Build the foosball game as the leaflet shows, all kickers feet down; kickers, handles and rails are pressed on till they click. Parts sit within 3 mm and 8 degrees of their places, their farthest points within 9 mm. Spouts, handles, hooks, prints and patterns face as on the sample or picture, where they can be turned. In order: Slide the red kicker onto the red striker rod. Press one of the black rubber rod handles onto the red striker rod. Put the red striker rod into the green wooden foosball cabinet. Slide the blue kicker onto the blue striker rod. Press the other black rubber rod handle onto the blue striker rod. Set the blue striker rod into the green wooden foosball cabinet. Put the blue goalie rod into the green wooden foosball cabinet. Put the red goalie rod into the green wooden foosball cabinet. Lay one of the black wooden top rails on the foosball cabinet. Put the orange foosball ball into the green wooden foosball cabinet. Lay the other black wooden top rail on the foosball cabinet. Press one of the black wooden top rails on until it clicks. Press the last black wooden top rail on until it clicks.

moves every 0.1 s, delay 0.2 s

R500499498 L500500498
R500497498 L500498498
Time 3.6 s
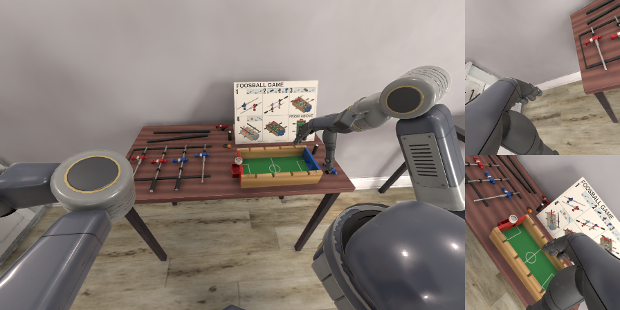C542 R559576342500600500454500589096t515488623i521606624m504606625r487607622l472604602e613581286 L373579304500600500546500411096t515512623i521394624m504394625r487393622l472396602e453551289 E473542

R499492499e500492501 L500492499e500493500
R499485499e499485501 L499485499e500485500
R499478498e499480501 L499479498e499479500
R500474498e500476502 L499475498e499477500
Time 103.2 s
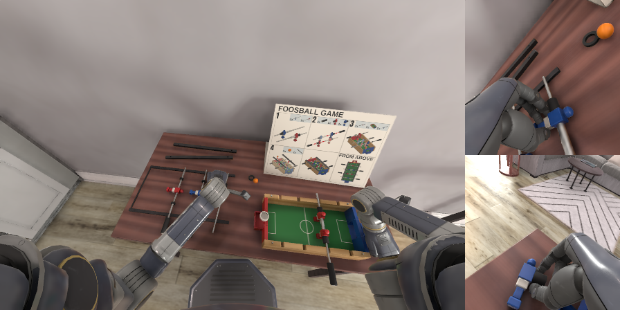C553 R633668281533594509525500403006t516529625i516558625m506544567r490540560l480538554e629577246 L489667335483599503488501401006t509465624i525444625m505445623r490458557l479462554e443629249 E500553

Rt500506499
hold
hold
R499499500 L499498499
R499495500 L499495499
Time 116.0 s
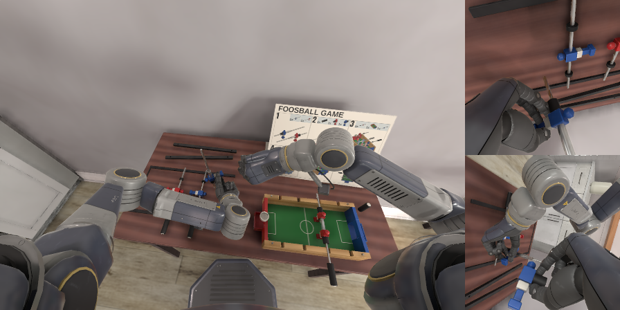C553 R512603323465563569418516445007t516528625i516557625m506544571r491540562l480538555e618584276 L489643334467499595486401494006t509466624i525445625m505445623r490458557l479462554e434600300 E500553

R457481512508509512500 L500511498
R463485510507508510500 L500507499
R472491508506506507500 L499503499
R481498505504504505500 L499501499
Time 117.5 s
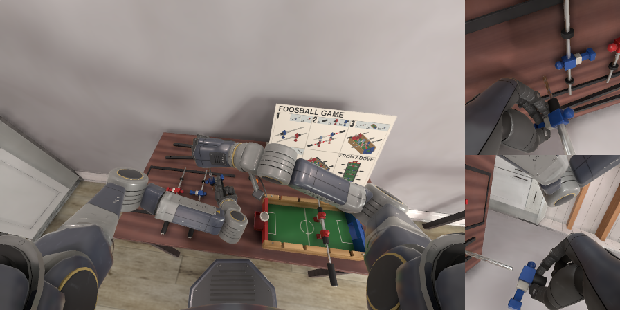C553 R483593332467541585406498465007t516528625i516557625m506544571r491540562l480538555e593602290 L489649334473497596492400495006t509466624i525445625m505445623r490458557l479462554e434600300 E500553

hold
hold
R499502498 L500500499
R499504498501501500500 L500501499
R499505498503502500500 L500502499
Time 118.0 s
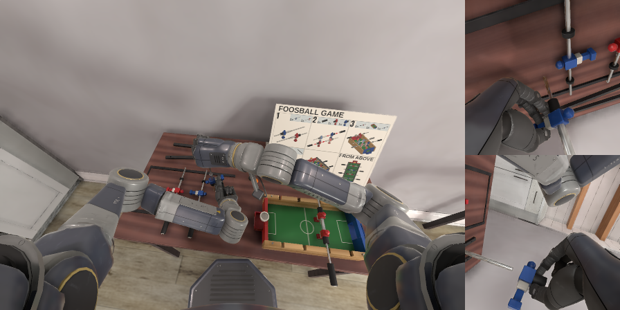C553 R483593332467541585406498465007t516528625i516557625m506544571r491540562l480538555e593602290 L489649334473497596492400495006t509466624i525445625m505445623r490458557l479462554e435600300 E500553

R498506497503502499500 L500502499
R498506497502502499500 L500502499
R498505498502501500500 L500501499499500500500
hold
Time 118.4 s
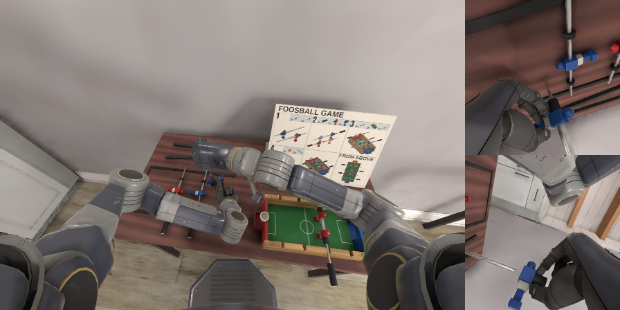C553 R483595331469539587406499467007t516528625i516557625m506544571r491540562l480538555e591606287 L489650334473497596492400495006t509466624i525445625m505445623r490458557l479462554e435601299 E500553

hold
hold
R500500498
R501501498500501500500
R501502498
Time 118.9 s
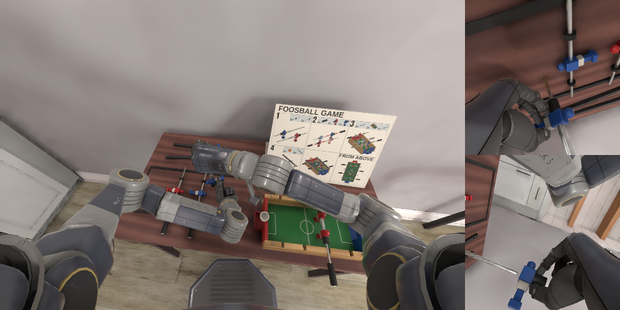C553 R482597331470537588405500468007t516528625i516557625m506544571r491540562l480538555e591607286 L489651334473498596492400496006t509466624i525445625m505445623r490458557l479462554e435601299 E500553

R501503498501501500500
R501504499
R500505499
R500504499
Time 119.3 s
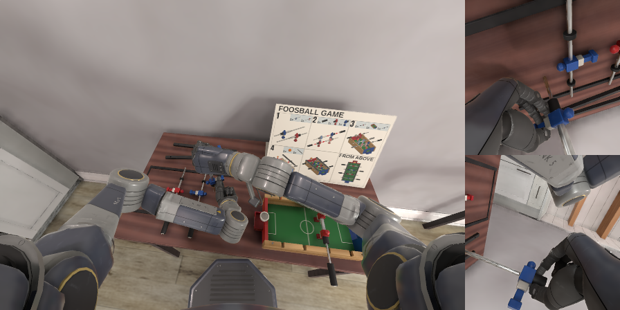C553 R483598331471537588405500469007t516528625i516557625m506544571r491540562l480538555e591609284 L489651334473498596492400496006t509466624i525445625m505445623r490458557l479462554e435601299 E500553

R500503499
hold
hold
hold
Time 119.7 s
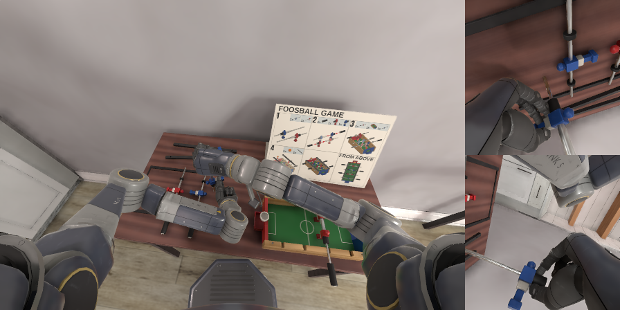C553 R483600331471536589405500469007t516528625i516557625m506544571r491540562l480538555e591610282 L489651334473498596492400496006t509466624i525445625m505445623r490458557l479462554e435601299 E500553

R499504499
R499510499
R500517499499500499500
R500522498496499499500
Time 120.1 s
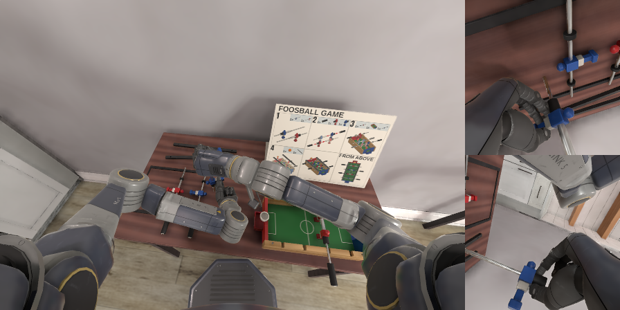C553 R483601331471537589405500469007t516528625i516557625m506544571r491540562l480538555e591610282 L489651334473498596492400496006t509466624i525445625m505445623r490458557l479462554e435601299 E500553

R500524499493498498500
R500525500491498497500
R500528500493498497500
R500529500
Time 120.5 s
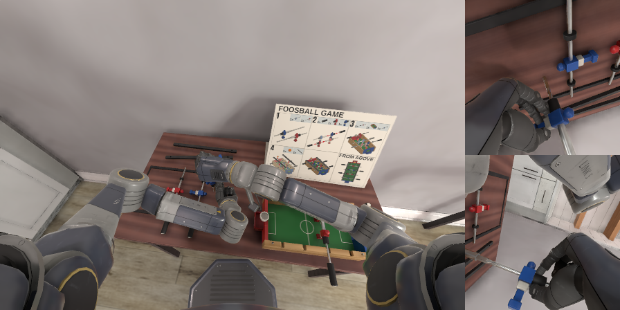C553 R483611331471544585405500468007t516528625i516557625m506544571r491540562l480538555e593611279 L489651334473498596492400496006t509466624i525445625m505445623r490458557l479462554e435601300 E500553

R500526499499500500500
R500521498
R500516498
R500513499
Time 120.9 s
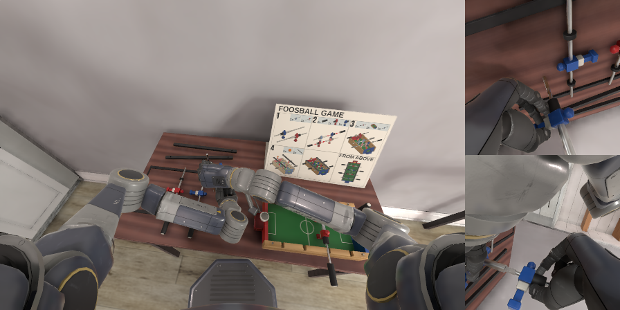C553 R483624331471548582406500467007t516528625i516557625m506544571r491540562l480538555e594611277 L489651334473498596492400496006t509466624i525445625m505445623r490458557l479462554e435601299 E500553

R500509499
R499506499
hold
hold
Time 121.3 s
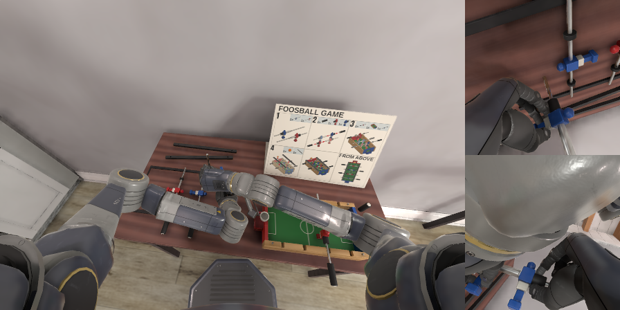C553 R483629331471548582406500467007t516528625i516557625m506544571r491540562l480538555e594612275 L489651334473498596492400496006t509466624i525445625m505445623r490458557l479462554e435601299 E500553

hold
R500502499500502499500
R500503499500503500500
R499505499
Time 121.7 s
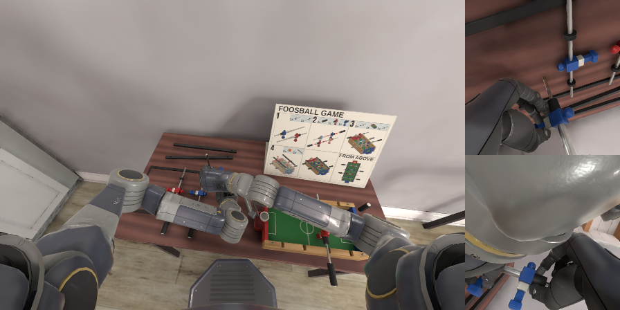C553 R483629331471548583406500467006t515528625i516557625m506544571r491540562l480538555e594612274 L489651334473498596492400496006t509466624i525445625m505445623r490458557l479462554e435601299 E500553

R500507499
R500508500
R500509500
R501510500
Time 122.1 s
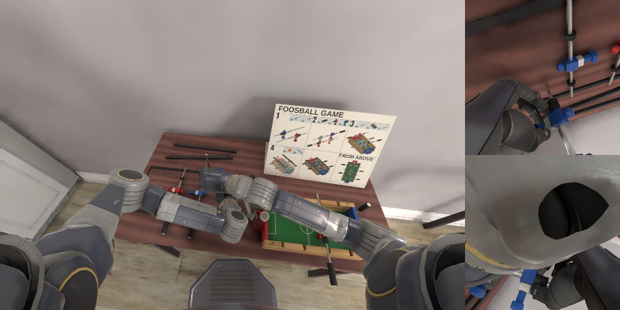C553 R483630331472548584405499469006t513529624i516557625m506544571r491540562l480538555e593615272 L489651334473498596492400496006t509466624i525444625m505445623r490458557l479462554e435601300 E500553

R501511500t504508499i501494498
Rt503508499
hold
R501506501t504507499
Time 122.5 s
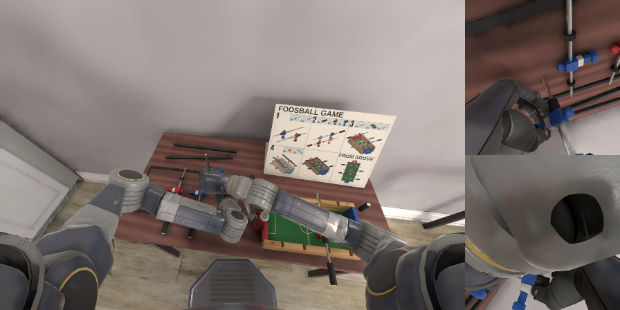C553 R483631331472547584405499469007t512529625i516558625m506544571r491540562l480538555e593615271 L489651334473498596492400496006t509466624i525444625m505446623r490458557l479462554e435601300 E500553

R501503501
R501500501
R500499500
R500498499
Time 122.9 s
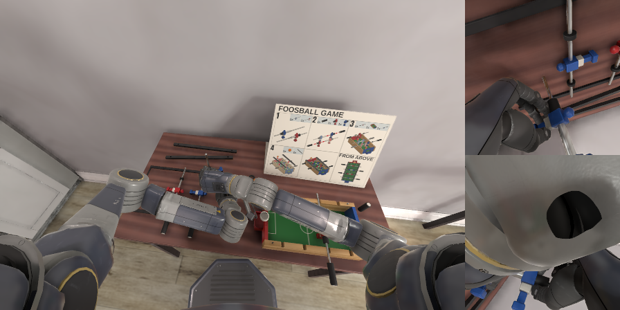C553 R483630332473548583405499469007t512529625i516558625m506544571r491540562l480538555e593615272 L489651334473498596492400496006t509466624i525445625m505446623r490458557l479462554e435601300 E500553

R500498499t502507499
R500498499i501494498
hold
hold
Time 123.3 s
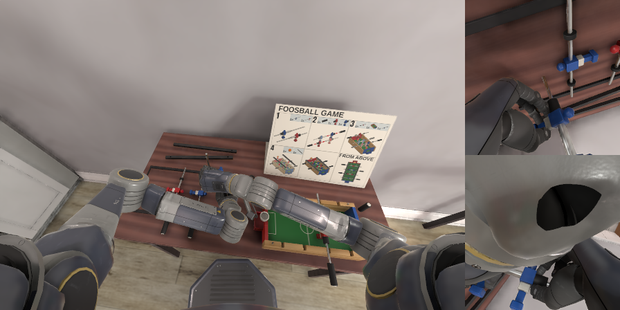C553 R483630331473549583405500469006t514529625i516557625m506544571r491540562l480538555e593614272 L489651334473498596492400496006t509466624i525445625m505446623r490458557l479462554e435601299 E500553

hold
R499501499t501503499i501497499
Rt499500500i499500500
R500499497t500498500i500502500
R501495494t500497500i499503500
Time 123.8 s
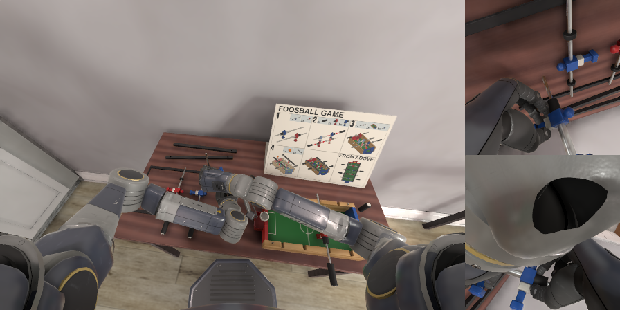C553 R483630331473548583405500469007t514528625i516557625m506544571r491540562l480538555e593614272 L489651334473498596492400496006t509466624i525445625m505446623r490458557l479462554e435601299 E500553

R503491490t501496500i500504500
R505489486t501494499i500509500m500500501r500500501l500500501
R509488486t501496499i499509500m500500502r500500502l500500502
R513487489t501499499i499508500
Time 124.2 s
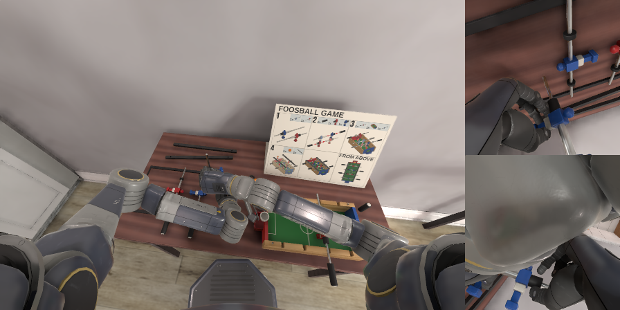C553 R484627328473549583405500469012t514525625i516561625m506544571r491540562l480538555e593615271 L489651334473498596492400496006t509466624i525445625m505446623r490458557l479462554e435601299 E500553

R522489498i499504501m500500502r499500502l500500502
R528491506r499500502
R525494508l500500501
R517496506l500500501
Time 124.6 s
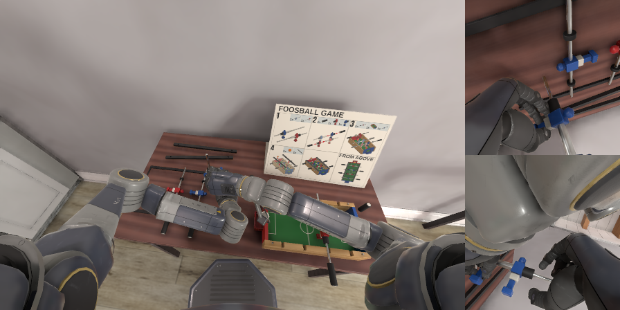C553 R492622326473548583405500469019t515523624i515570625m506544573r490540565l479538557e600611269 L490651334473498596492400496006t509466624i525445625m505446623r490458557l479462554e435601300 E500553

R508498503l500501501
R502499500
Rl500501501
hold
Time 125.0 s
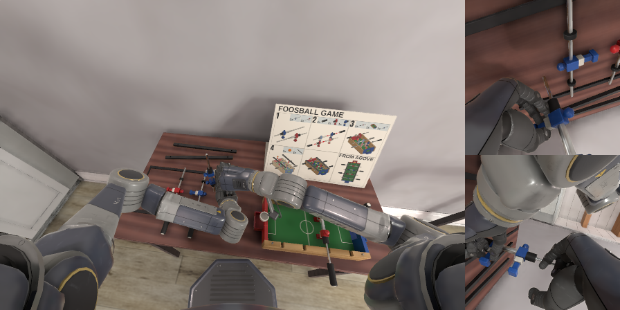C553 R498621329473548583405500469019t515523624i515570626m506543574r490540566l479538559e608603270 L489651334473498596492400496006t509466624i525445625m505446623r490458557l479462554e435601299 E500553

R500499499500501499500i500499499
R504498499499502498500t500502501i500499500
R509496498498502497500t500502500
R517493497496504495500t500501500e506493500
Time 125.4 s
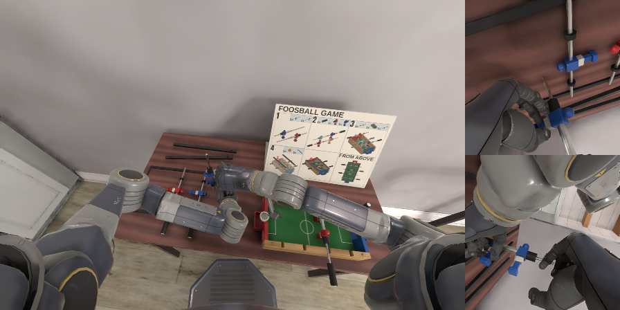C553 R498621329474549583405501470019t515523624i515570625m506543574r490540566l478539559e608603270 L489651334473498596492400496006t509466624i525445625m505446623r490458557l479462554e435601299 E500553

R525490496493506493500e509490500
R534489496491508491500e515480502
R541489496490508490500
R545491497489507492500
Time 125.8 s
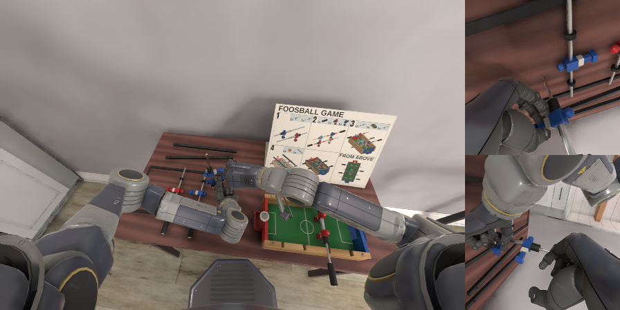C553 R508618328484557580403507476017t515524624i515570626m506543574r490540566l478539559e611600270 L489650334473498596492400496006t509466624i525445625m505446623r490458557l479462554e435601300 E500553

R548495498489507493500
R549499499489505494500
R549501499489503496500e520468471
R549504500490502498500
